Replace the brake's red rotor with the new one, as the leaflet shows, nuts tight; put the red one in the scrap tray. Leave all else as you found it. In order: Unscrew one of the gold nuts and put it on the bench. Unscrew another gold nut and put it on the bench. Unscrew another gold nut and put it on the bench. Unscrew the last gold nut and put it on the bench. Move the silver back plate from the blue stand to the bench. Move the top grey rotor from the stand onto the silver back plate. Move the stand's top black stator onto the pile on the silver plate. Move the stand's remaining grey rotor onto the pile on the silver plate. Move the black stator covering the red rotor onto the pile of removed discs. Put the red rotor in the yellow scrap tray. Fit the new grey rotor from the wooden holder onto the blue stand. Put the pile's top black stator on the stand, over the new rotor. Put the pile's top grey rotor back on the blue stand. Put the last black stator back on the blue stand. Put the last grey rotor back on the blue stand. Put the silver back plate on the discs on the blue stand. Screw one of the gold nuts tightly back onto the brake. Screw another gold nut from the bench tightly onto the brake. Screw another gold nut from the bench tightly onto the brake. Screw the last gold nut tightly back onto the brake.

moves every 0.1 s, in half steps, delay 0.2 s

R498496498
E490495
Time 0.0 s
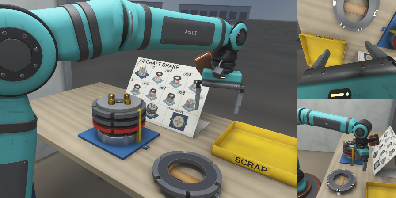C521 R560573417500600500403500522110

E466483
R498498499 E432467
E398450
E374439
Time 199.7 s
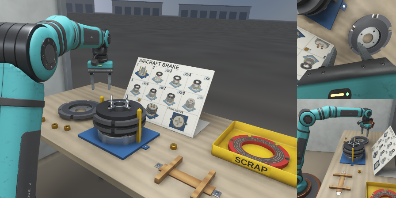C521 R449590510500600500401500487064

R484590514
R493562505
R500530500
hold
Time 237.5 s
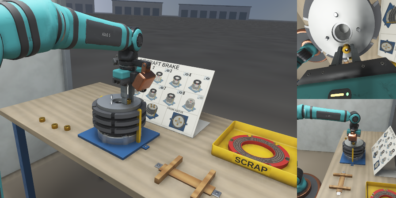C521 R487582451500600500568500573025

R499496499500380500500
R499498498500366500500
R499498498500364500500
R500498498500364500500
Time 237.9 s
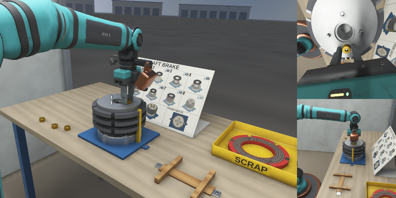C521 R486582451500600500541500591031

R500498498500364500500
R498498498500364500500
R499498497500364500500
R498498499502364501500
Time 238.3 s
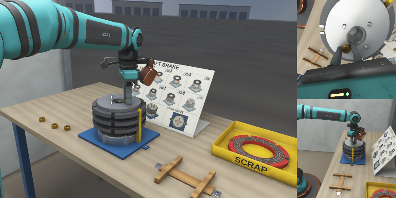C521 R486582451500600499462501592031

R499498499501364501500
R499498498500364500500
R499498498500366500500
R500496498500366500500
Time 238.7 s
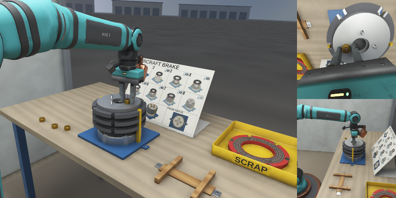C521 R486582452500600500406500535031

R500498498500364500500
R499498498500364500500
R499498497500364500500
R498496499500364500500
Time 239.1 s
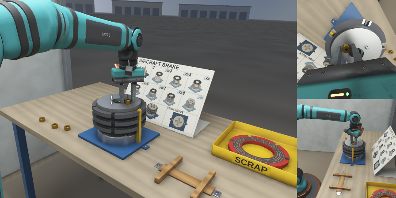C521 R486582451500600500410500456031

R499496498500364500500
R499498498500364500500
R499498498498366501500
R500498498498366500500
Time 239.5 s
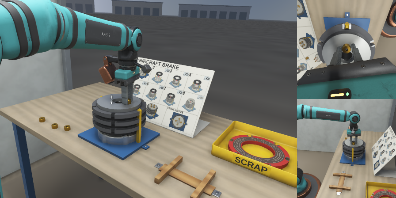C521 R486582451500600500471501404031

R498498498500368500500
R498498499500400500500
R498498499500448500469
R498498499500518500500
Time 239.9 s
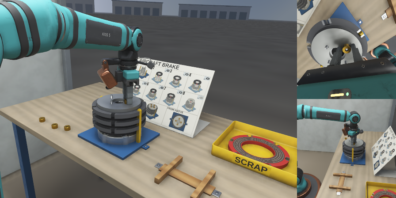C521 R486582451500600500549500413031

R499498499500578500500
R498498499500618500500
R498498499500632500500
R498498499500634500500
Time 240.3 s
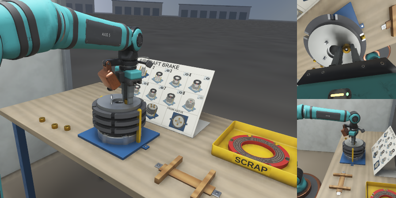C521 R486582451500600500554500416025

R498498500500634500500
R500498500500634500500
R500498498500634500500
R499498498500634500500
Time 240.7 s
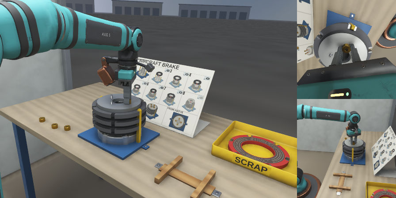C521 R486582451500600500478500402025

R499498498500634500500
R499498499500634500500
R498498499500634500500
R499498497500634500500
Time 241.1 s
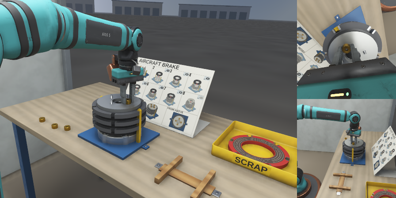C521 R486582451500600500414500448025

R498498498500634500500
R498498498500634500500
R498498499500634500500
R497498499500634500500
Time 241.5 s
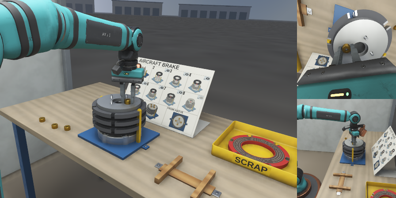C521 R487582451500600500403500526025

R499498498500634500500
R497498497500636500500
R496498498500636500500
R496498499500634500500
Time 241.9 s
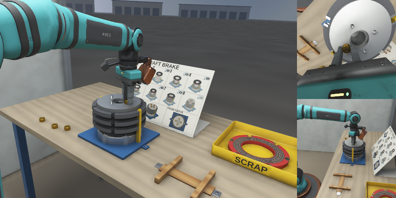C521 R487582451500600500452500588025

R498498500500634500500
R498498498500634500500
R497498499500634500500
R497498499500620500500
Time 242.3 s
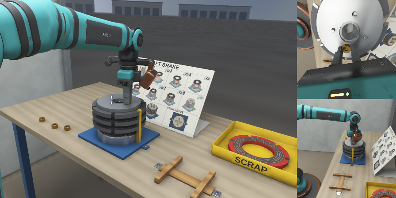C521 R487582451500600500531500595025

R497498500500600500500
R498498499500568500500
R499498497500536500500
hold
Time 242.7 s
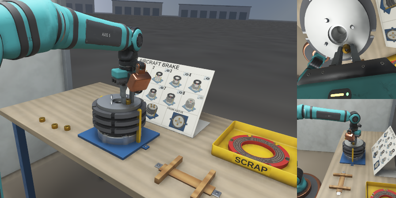C521 R486582451500600500586500550025

hold
hold
R499498497500516500500
R499498497500528500500
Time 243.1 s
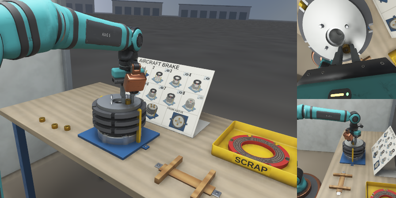C521 R486582452500600500593500537023

R499498497500526500500
R499498497500516500500
hold
hold
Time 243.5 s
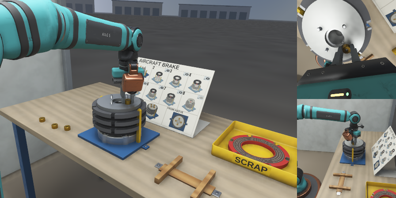C521 R486582452500600500596500527023

hold
R499498498500518500500
R499498498500528500500
R499498498500528500500
hold
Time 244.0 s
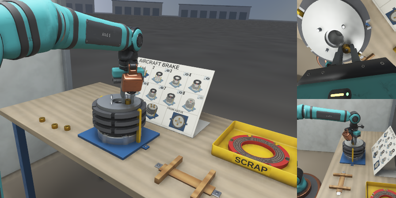C521 R486582451500600500598500522023

hold
hold
R498498498500504500511
hold
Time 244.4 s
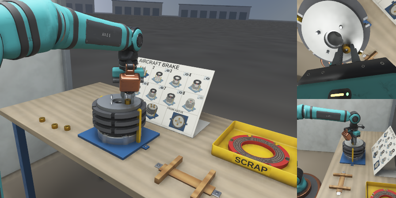C521 R486582451500600500599500514023

hold
hold
R498496498
R498486498
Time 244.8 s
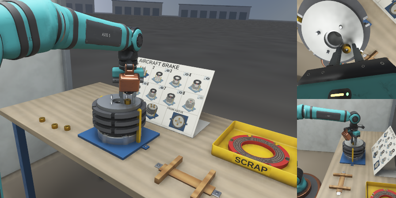C521 R486582451500600500599500513034

R498474500
R492460501500494500500
R481454506500482500500
R448462515500464500500
R414474528500448500500
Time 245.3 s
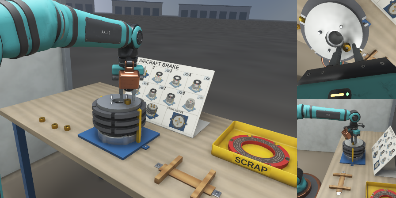C521 R486579452500600500599500513034

R383488538500436500500
R371494544500430500500
R366500545500428500500
R367502545499426502500
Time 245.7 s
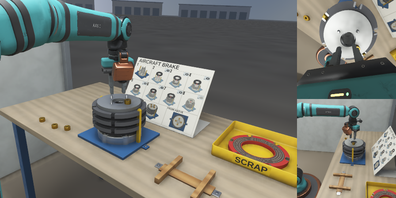C521 R474574456500600500592500539034

R367506545500424503500
R368510546501422501500
R367516546501422501500
R367520544501420502500
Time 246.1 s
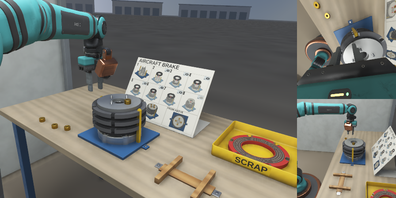C521 R451574464500600499566500575034

R369524543501418502500
R371530544501416502500
R373536544500412502500
R376546543500410502500
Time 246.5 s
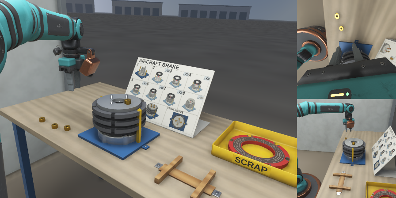C521 R428577472501600500524500597034

R381558540500406502500
R387570537500404502500
R398584534502402501500
R410598531502402501500
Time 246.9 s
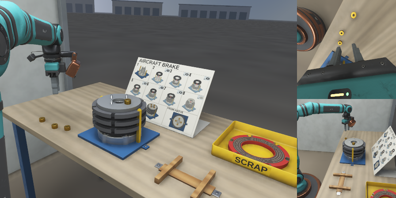C521 R407585479501600499471501596034

R432610522502406501500
R453616517500416503500
R474598509500436503500
R488572503501456502500
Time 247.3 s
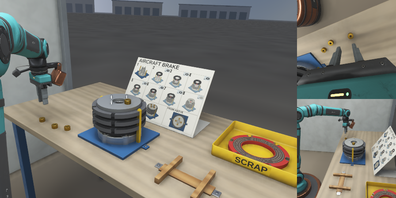C521 R390601485501600500423501564034

R497536499
R501512497502490499500
R504500499500498500500
R502498499
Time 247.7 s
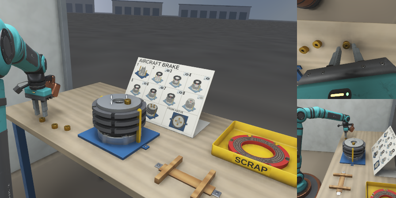C521 R386616486500600500407500537034

hold
hold
hold
R503496497
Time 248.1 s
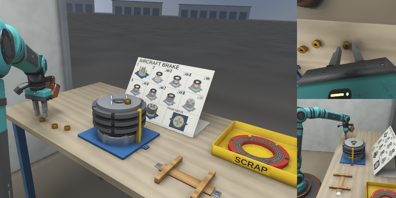C521 R386616487500600500407500536034

hold
R504496499
R504498499
hold
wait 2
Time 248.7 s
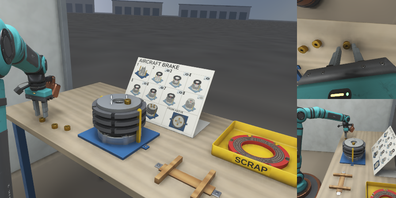C521 R387616487500600500407500536034

R499508498
R499518498
R499526498
R499526498
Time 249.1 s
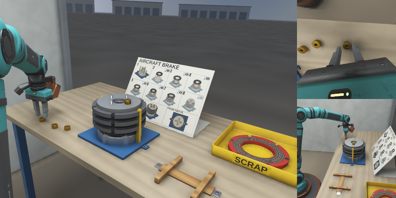C521 R387617486500600500407500536034

R499518498
R499508498500500500466
hold
hold
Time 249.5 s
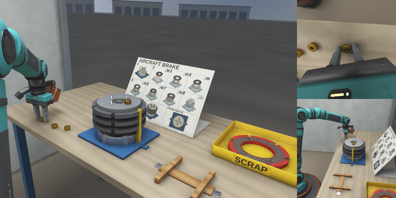C521 R386621486500600500407500536034

hold
R501494497
R501484497
R503470497500498500500
R504444499500484500500
R507422497500464500500
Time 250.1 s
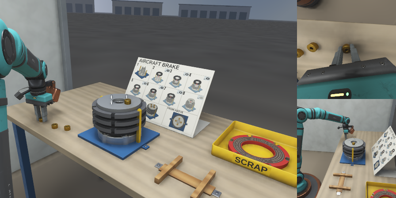C521 R386621486500600500407501536023

R519394493501432502500
R534380488501406502500
R556376484500386500500
R572386480500380500500
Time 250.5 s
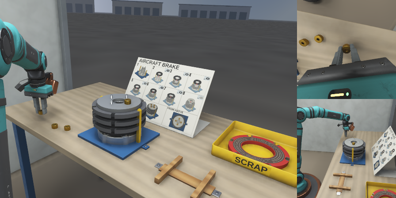C521 R387610486500600500402500518023

R588402477500378500500
R599416471500380500500
R610430468500382500500
R616442467500384500500
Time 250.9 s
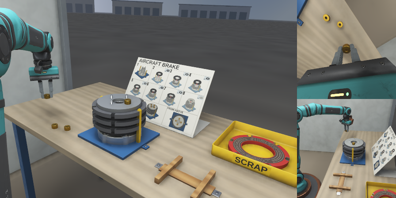C521 R398590483500600500413500451023

R622454466499386498500
R629462463499388498500
R633470462499390498500
R637474463500392500500
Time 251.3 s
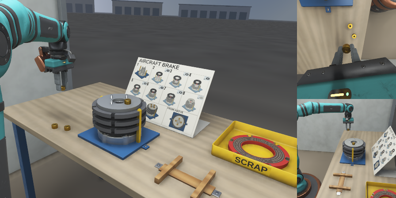C521 R415580479499600500458500409023

R637482462500396500500
R639488462500400498500
R636494461501402498500
R634498463499404497500
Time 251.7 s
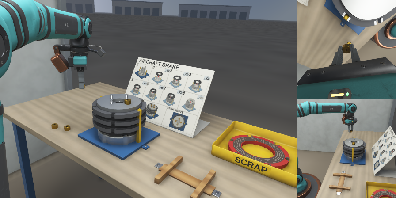C521 R441575472499600500530501405023

R611508469499416497500
R580516478500434497500
R544518487500458497500
R520512494499478498500
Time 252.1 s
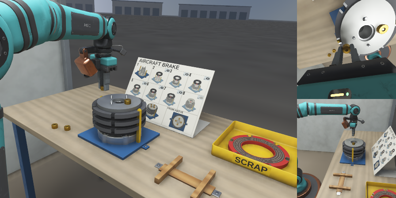C521 R464575466499600500577501436023

hold
hold
hold
hold
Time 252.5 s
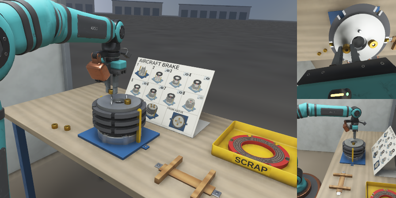C521 R470577464500600500588500452023

hold
hold
R497498499
hold
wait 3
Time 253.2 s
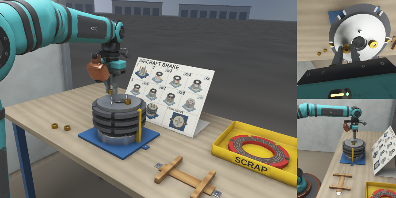C521 R469577465500600500588500452023

R498500496
R498502496
R498506496
R499508498
R501510497
R501512497
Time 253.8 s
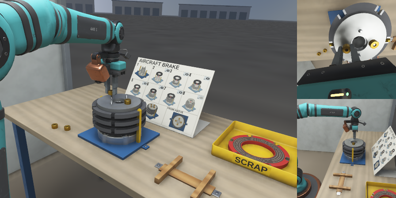C521 R469578464500600500588500452023

R499512498
R499510498
R499506498
R499502498500508500500
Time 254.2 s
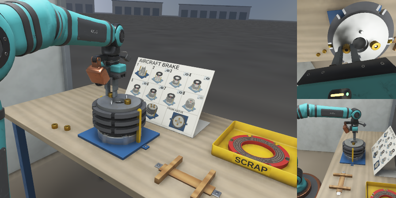C521 R469581464500600500588500452023

R499500498500546500500
R499500498500588500500
R499500498500620500500
R499500499500632500500
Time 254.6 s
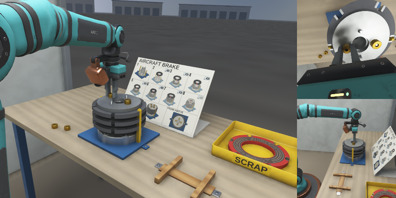C521 R469581464500600500580500440023

R498500499500634500500
R498500499500636500500
R499500498500634500500
R498500498500634500500
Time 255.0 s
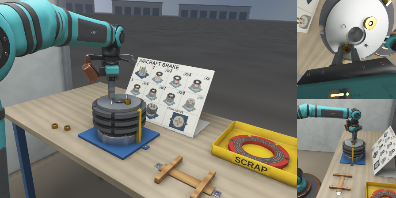C521 R469581464500600500515500401023

R500500498500634500500
R499500498500636500500
R499500498500636500500
R499500499500634500500
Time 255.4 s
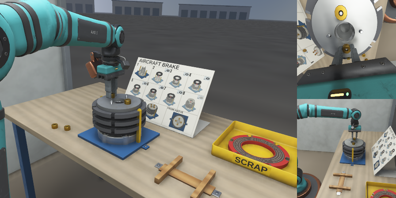C521 R469581464500600500439500421023

R498500499500634500500
R499500497500634500500
R498500498500634500500
R498500498500634500500
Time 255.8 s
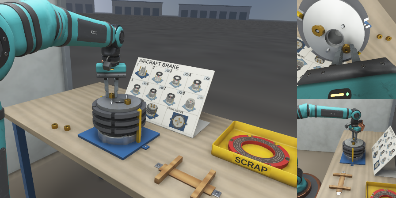C521 R469581464500600500401500490023

R500500498500634500500
R499500498500634500500
R499500498500634500500
R499500499500634500500
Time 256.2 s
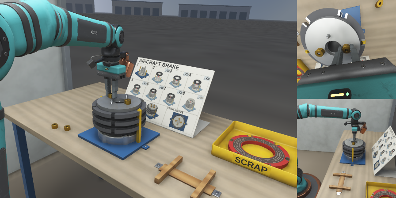C521 R469581464500600500424500565023

R498500499500634500500
R499500497500634500500
R498500498500634500500
R498500498500632500500
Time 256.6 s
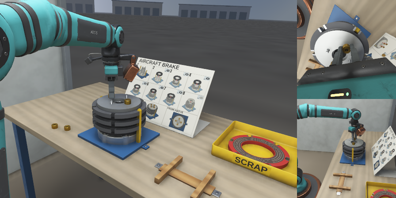C521 R469581464500600500494500600023

R500500498500598500500
R499500498500554500500
R499500498500518500500
hold
